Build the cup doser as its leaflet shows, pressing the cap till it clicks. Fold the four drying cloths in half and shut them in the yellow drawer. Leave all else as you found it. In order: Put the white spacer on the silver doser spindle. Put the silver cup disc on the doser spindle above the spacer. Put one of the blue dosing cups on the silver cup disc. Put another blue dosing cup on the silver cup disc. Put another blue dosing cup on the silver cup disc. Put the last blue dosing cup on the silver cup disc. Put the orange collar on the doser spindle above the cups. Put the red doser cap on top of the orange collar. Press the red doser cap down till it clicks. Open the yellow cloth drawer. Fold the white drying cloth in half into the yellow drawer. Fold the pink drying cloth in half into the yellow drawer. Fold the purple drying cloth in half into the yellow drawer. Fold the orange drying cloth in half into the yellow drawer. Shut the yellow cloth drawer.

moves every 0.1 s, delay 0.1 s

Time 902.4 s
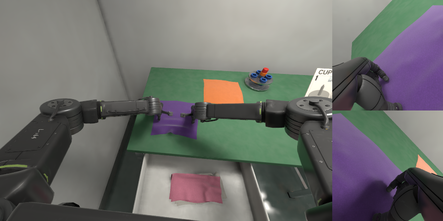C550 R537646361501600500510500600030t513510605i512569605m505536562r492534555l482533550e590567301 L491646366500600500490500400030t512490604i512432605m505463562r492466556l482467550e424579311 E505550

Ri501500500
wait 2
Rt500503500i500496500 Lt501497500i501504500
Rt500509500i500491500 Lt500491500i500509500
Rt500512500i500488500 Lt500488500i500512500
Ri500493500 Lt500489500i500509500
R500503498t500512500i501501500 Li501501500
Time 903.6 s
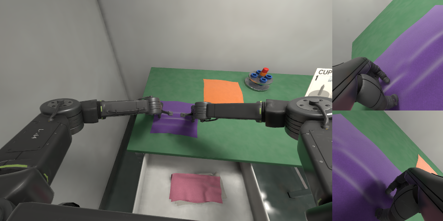C550 R537646361500600499510501600014t513522604i513561605m505536561r492534554l482533549e590567301 L491646366500600500490500400009t513473603i513439605m505463560r492466554l482467548e424579310 E505550

Ri502483495m500500497l501501498 Lt501491497i502515496m500500497r499500498l500500498
R500501497t500508498i500490497r500500498 Lt500495499r499500498
Rm500500497r499500498l500500498 Lt500495499i501508498m500500497r500500498l500500498
Rt501508498i501493498r499500498l500500498 L500501499t500494499m500500497r500500498l501499498
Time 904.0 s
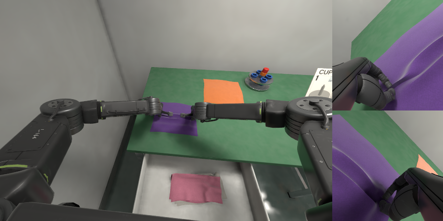C550 R537647361500600499510501600000t513532602i514546602m506536557r492534552l483533547e591567301 L491647366500600499490499400000t514465601i514452603m505463557r491466551l482467546e424579310 E505550

Rt501509497i502491497m500500497r500500498 Lt500493498i501509497r500500498
R501502499r500501498l500500498 Lt501492497i502510496m500500498r500500498l500499498
Rt501510497i501490497m500500498r500501498l500501498 Li502510497m500499498r500499498
Rm500501498r500501498
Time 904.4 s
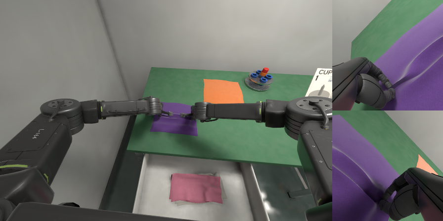C550 R537647361500600499510501600000t514533602i515546603m506536554r492535549l482533544e590567301 L491647366500600499490499400000t514465601i514452603m505463554r492466549l482466544e424579310 E505550

L500502499r500499499l500499499
Rt501506498i501495498m500501499r500501499l500501499 Lt500494498i500508497r500499499
Rt501508497i501492497 Lt500493498
Rt501509497
R501502499 L499501499i501508497
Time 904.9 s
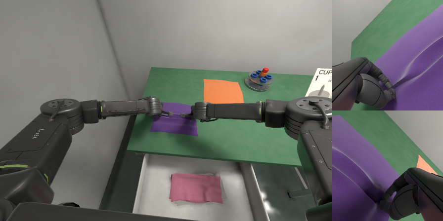C550 R537646361500600499510501600000t513533602i514546603m506538552r492536547l482535543e590567301 L491647366500600499490499400000t514465602i514453603m505462553r492464547l482465543e424579310 E505550

Lt500492497i501509497
R501501499
R501500499 L499500499
R501498499 L500498499t501492497
R501497499 L500496498
R501494499 L500494498
R501492498t501510497i502491497 L500491499
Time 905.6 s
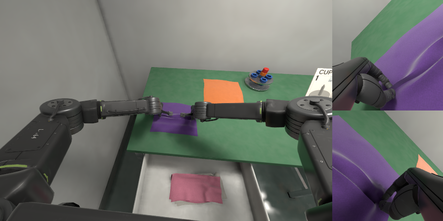C550 R537646361500600499510501600000t513532603i514546603m506538552r492536547l482535543e591566300 L491646366500600499490499400000t513465602i514453603m505462552r492464547l482465543e424579310 E505550

R500489499 L500488499
R500487499 L500487499
R500486499t501511496i501490496 L500486499
R500486498 L499486499
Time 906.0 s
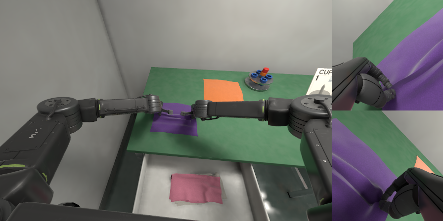C550 R537643361500600499510501600000t514533603i515546604m506538552r492536547l482535543e591564300 L491643365500600499490499400000t513465602i514453604m505462552r492464547l482465543e423577310 E505550

R500489499 L499489499
R500493499t501511496 L500493499
hold
hold
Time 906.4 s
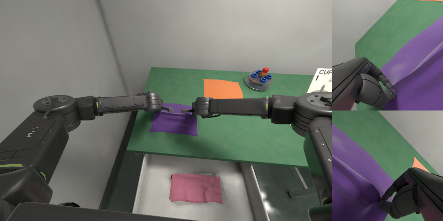C550 R537639361500600499510501600000t513533603i514546604m506538552r492536547l482535543e592562300 L491640365500600499490499400000t513465602i514453604m505462552r492464547l482465543e422576310 E505550

hold
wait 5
R500496499 L500496499
R500492499 L500492499
R500486499 L499486499
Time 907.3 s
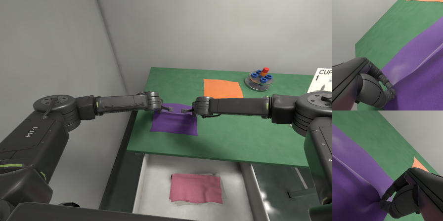C550 R537639361501600499510501600000t513533603i514546604m506538552r492536547l482535543e592562300 L491639365500600499490499400000t513465602i514453604m505462552r492464547l482465543e422576310 E505550

R500482499 L499482498
R500478500501499500500 L500478498
R500475500 L500475498501499500500
R500474500 L500473499e498486503
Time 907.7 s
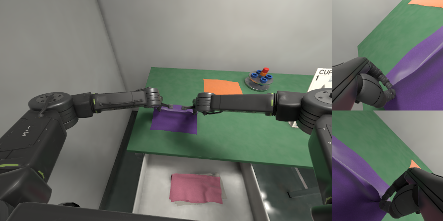C550 R537633361500600499509501600000t513533603i514546604m506538552r492536547l482535543e594559300 L491633365500600499490499400000t513465602i514453604m505462552r492464547l482465543e421574311 E505550

R500473500 L500473498e498485503
R500473499i502489496 L500473499
R500473499500499501500 L500473498i502509497
R500473499 L500473499t501492497
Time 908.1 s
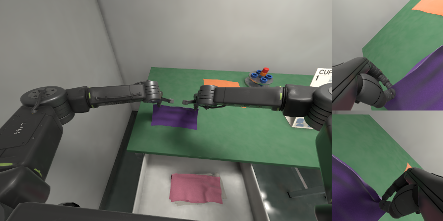C550 R537625361500600500509500600000t513533603i514546604m506538552r492536547l482535543e595555299 L491625365500600500491500400000t513465602i514453604m505462552r492464547l482465543e420569311 E505550

R500473500t501511496 L500473498e499481503
R500475500 L500475498500499500500t501491497i501510496e501478504
R500477500 L499477498e500479503
R500481499i502489495 L499481499e502481503
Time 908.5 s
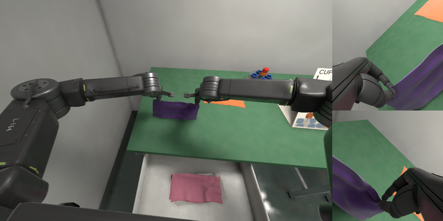C550 R537617361499600500508500600000t513533603i514546604m506538552r492536547l482535543e597550298 L491617365500600500491500400000t513465602i514454604m505462552r492464547l482465543e419563312 E505550

R499485499 L500485499e502486502
R499491499 L500490499e503490502
hold
hold
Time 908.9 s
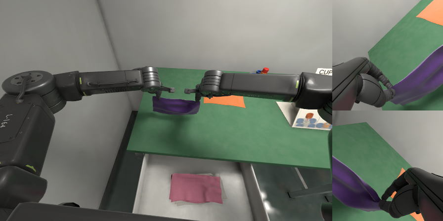C550 R537611361499600500508500600000t514533603i515546604m506538552r492536547l482535543e597548297 L491611365500600500492500400000t513465603i514453604m505462552r492464547l482465543e419558313 E505550

hold
hold
hold
hold
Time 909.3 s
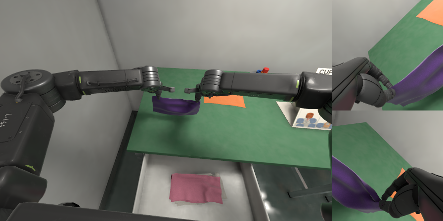C550 R537611361499600500508500600000t514533603i515546604m506538552r492536547l482535543e597547297 L491611365500600500492500400000t513465603i514454604m505462552r492464547l482465543e419557313 E505550

hold
hold
hold
hold
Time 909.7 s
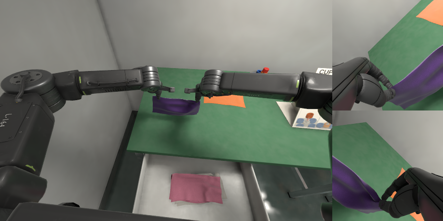C550 R537611361499600500508500600000t514533603i515546604m506538552r492536547l482535543e597547297 L491611365500600500492500400000t513465603i514454604m505462552r492464547l482465543e419557313 E505550

hold
hold
hold
hold
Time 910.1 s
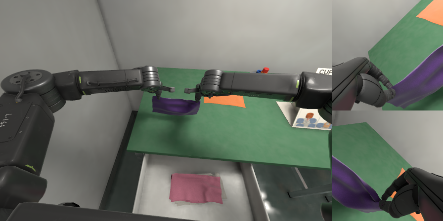C550 R537611361499600500508500600000t514533603i515546604m506538552r492536547l482535543e597547297 L491611365500600500492500400000t513465603i514454604m505462552r492464547l482465543e419557313 E505550

hold
hold
hold
hold
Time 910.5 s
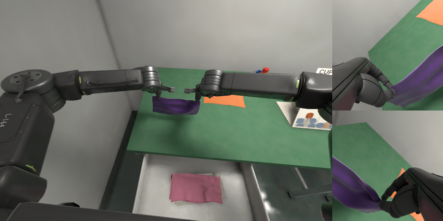C550 R537611361499600500508500600000t514533603i515546604m506538552r492536547l482535543e597547297 L491611365500600500492500400000t513465603i514454604m505462552r492464547l482465543e419557313 E505550

hold
hold
hold
hold
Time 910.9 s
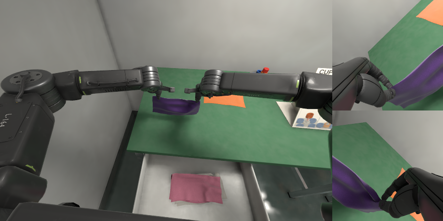C550 R537611361499600500508500600000t514533603i515546604m506538552r492536547l482535543e597547297 L491611365500600500492500400000t513465603i514454604m505462552r492464547l482465543e419557313 E505550

hold
hold
hold
hold
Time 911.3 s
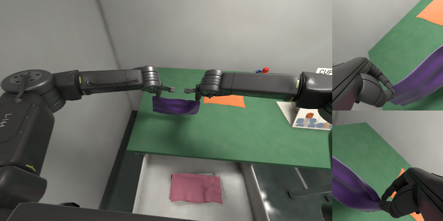C550 R537611361499600500508500600000t514533603i515546604m506538552r492536547l482535543e597547297 L491611365500600500492500400000t513465603i514454604m505462552r492464547l482465543e419557313 E505550

hold
hold
hold
hold
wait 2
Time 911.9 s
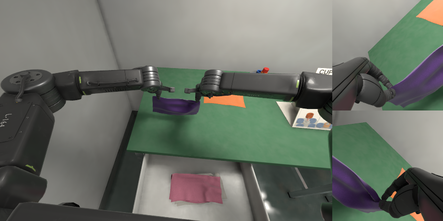C550 R537611361499600500508500600000t514533603i515546604m506538552r492536547l482535543e597547297 L491611365500600500492500400000t513465603i514454604m505462552r492464547l482465543e419557313 E505550

hold
hold
hold
hold
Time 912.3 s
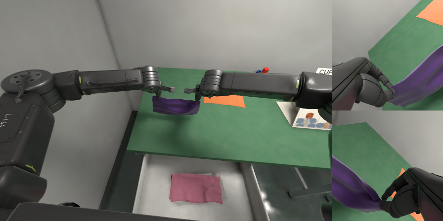C550 R537611361499600500508500600000t514533603i515546604m506538552r492536547l482535543e597547297 L491611365500600500492500400000t513465603i514454604m505462552r492464547l482465543e419557313 E505550

hold
hold
hold
hold
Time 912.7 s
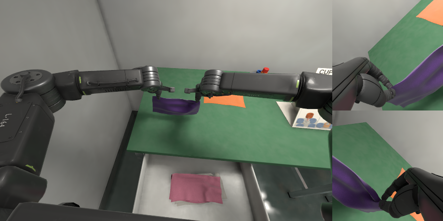C550 R537611361499600500508500600000t514533603i515546604m506538552r492536547l482535543e597547297 L491611365500600500492500400000t513465603i514454604m505462552r492464547l482465543e419557313 E505550

B499500500
B493498500
R500499498 B484494500
R501497496501499500500 B473490499
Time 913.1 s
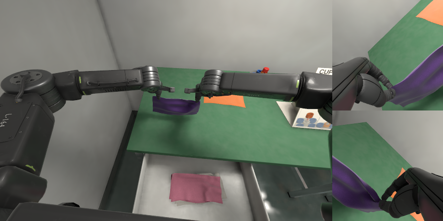C550 R537611361499600500508500600000t514533603i515546604m506538552r492536547l482535543e597547296 L491611365500600500492500400000t513465603i514454604m505462552r492464547l482465543e419557311 E505550

B463487499
B455484499
R501499497 B448481499
B443480499
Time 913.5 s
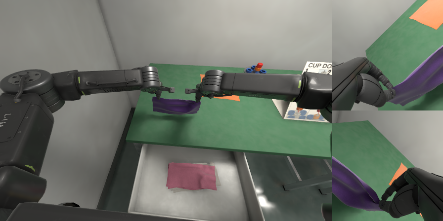C550 R537611361500600500507500600000t514533603i515546604m506538552r492536547l482535543e598547296 L491611364500600500492500400000t513465603i514454604m505462552r492464547l482465543e419557312 E505550

B439479499
B437478499
B437477499
B439478499
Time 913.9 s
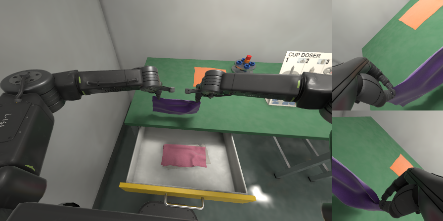C550 R537611361500600500507500600000t514533603i515546604m506538552r492536547l482535543e598547297 L491611365500600500492500400000t513465603i514454604m505462552r492464547l482465543e419557312 E505550

B442480499
B447482499
B454484499
B462486499
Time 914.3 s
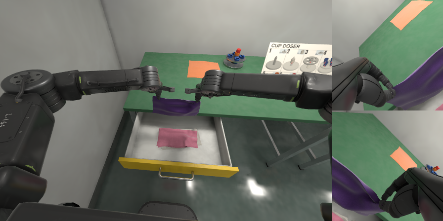C550 R537611362499600500507500600000t514533603i515546604m506538552r492536547l482535543e597548298 L491611365500600500492500400000t513465603i514454604m505462552r492464547l482465543e418557313 E505550

B472490499
B482494499
L499501501500500500500 B492497500
hold
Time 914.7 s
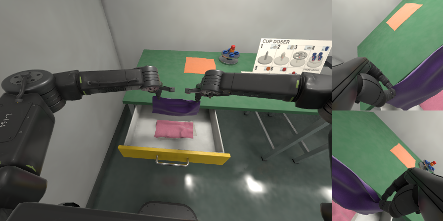C550 R537611362499600500507500600000t514533603i515546604m506538552r492536547l482535543e597548299 L491611366500600500492500400000t513465603i514454604m505462552r492464547l482465543e418557314 E505550

hold
hold
hold
hold
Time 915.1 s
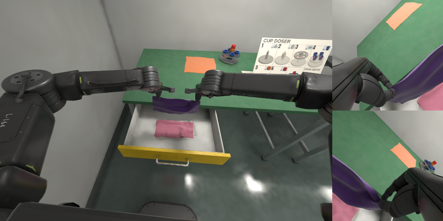C550 R537611361500600500507500600000t514533603i515546604m506538552r492536547l482535543e597547297 L491612365500600500492500400000t513465603i514454604m505462552r492464547l482465543e419557312 E505550

hold
hold
hold
hold
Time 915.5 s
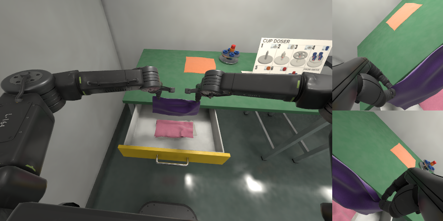C550 R537611361499600500507500600000t514533603i515546604m506538552r492536547l482535543e597547297 L491611365500600500492500400000t513465603i514454604m505462552r492464547l482465543e419557313 E505550

hold
hold
hold
hold
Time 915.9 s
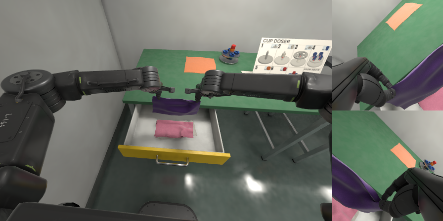C550 R537611361499600500507500600000t514533603i515546604m506538552r492536547l482535543e597547297 L491611365500600500492500400000t513465603i514454604m505462552r492464547l482465543e419557313 E505550

hold
hold
hold
hold
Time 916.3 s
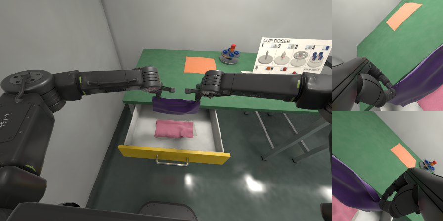C550 R537611361499600500507500600000t514533603i515546604m506538552r492536547l482535543e597547297 L491611365500600500492500400000t513465603i514454604m505462552r492464547l482465543e419557312 E505550

hold
hold
hold
R500502496 L500502496
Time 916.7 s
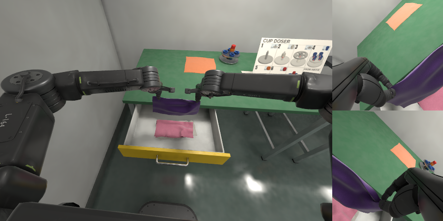C550 R537611361499600500507500600000t514533603i515546604m506538552r492536547l482535543e597547297 L491611365500600500492500400000t513465603i514454604m505462552r492464547l482465543e419557313 E505550

R499505493 L499505493
R499510489 L499510489
R499514487 L498514486
R499518484 L498518483
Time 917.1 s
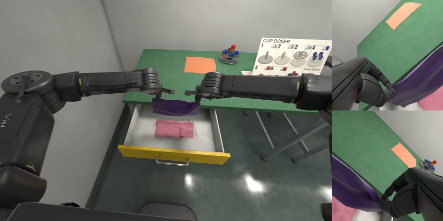C550 R537613360500600500507500600000t514533603i515546604m506538552r492536547l482535543e598548297 L491613363500600500492500400000t513465603i514454604m505462552r492464547l482465543e418558312 E505550

R498520483 L498520482
R498522482 L499522482500499500500
R498523483 L499522482
R499524483 L499523483
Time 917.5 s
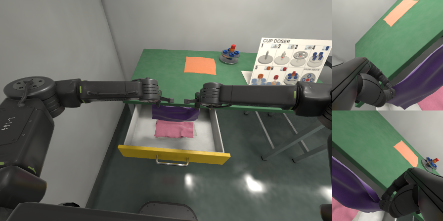C550 R536619355499600500507500600000t514533603i515546604m506538552r492536547l482535543e599552296 L490619358500600500492500400000t513465603i514454604m505462552r492464547l482465543e417562311 E505550

R499523485 L499523484
R499524485 L499524485e500511498
R499525486500499499500 L498525486e501511498
R499526486 L498525486e501512498
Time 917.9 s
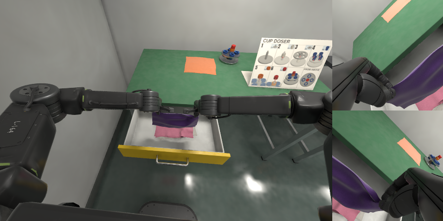C550 R536627350500600500507500600000t514533603i515546604m506538552r492536547l482535543e599556296 L490627353500600500493500400000t513465603i514454604m505462552r492464547l482465543e416566310 E505550

R499526486 L499526486e500514497
R499526487500500500500 L499526487e502516497
R499526488 L499527488e503516497
R499526492 L499527492e505515498
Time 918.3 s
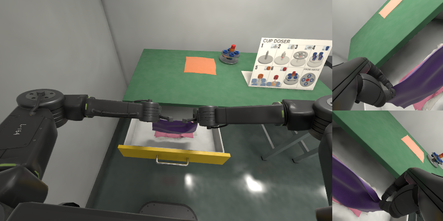C550 R536636346500600500507500600000t514533603i515546604m506538552r492536547l482535543e599561296 L490636349500600500493500400000t513465603i514454604m505462552r492464547l482465543e417571310 E505550

R499527495 L500527495
R500527500 L500527500
R500527504 L500527504
R501526507 L500526507
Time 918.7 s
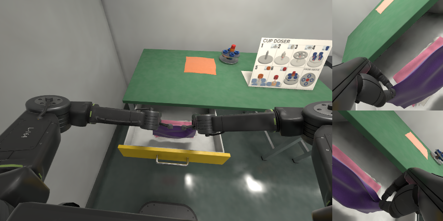C550 R536645344500600500507500600000t514533603i515546604m506538552r492536547l482535543e597567296 L490645347500600500493500400000t513465603i514454604m505462552r492464547l482465543e418575309 E505550

R501525510 L501525509
R501524512 L501524511
R501523514 L501523514e512509501
R501523516 L501523516
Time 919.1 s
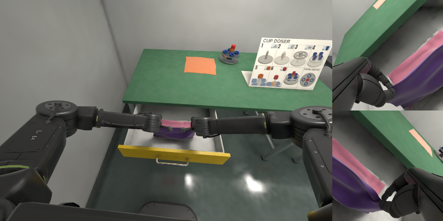C550 R536654347500600500507500600000t514533603i515546604m506538552r492536547l482535543e594572297 L490654350500600500493500400000t513465603i514454604m505462552r492464547l482465543e421580308 E505550

R502522517 L501522517
R501521518 L501521518
R502519519 L501520519
R501518520 L501518520
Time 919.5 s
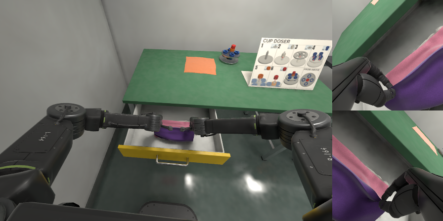C550 R536662353500600500507500600000t514533603i515546604m506538552r492536547l482535543e590576298 L490662356500600500493500400000t513465603i514454604m505462552r492464547l482465543e425583309 E505550

R502517521 L501517521
R501517521 L502516521
R502516521 L502516521
R502515522 L502515522e523506502
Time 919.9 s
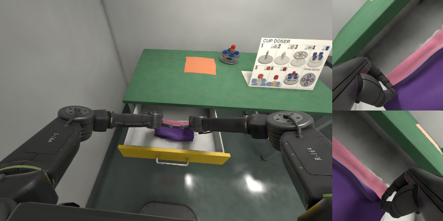C550 R537668360500600500507500600000t514533603i515546604m506538552r492536547l482535543e584580299 L491668363500600499493499400000t513465603i514454604m505462552r492464547l482465543e431586309 E505550

R502514522 L502514523
R501512522 L501512522
R502510521 L502510520
R501508517 L501508517
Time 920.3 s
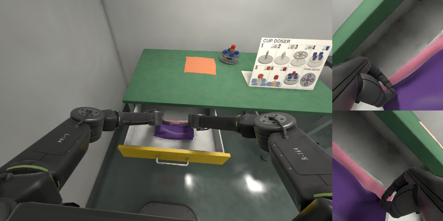C550 R537673367500600500507500600000t514533603i515546604m506538552r492536547l482535543e578583301 L491672370500600499493499400000t513465603i514454604m505462552r492464547l482465543e438588309 E505550

R501506512 L501506513
R500503507
hold
L500499500
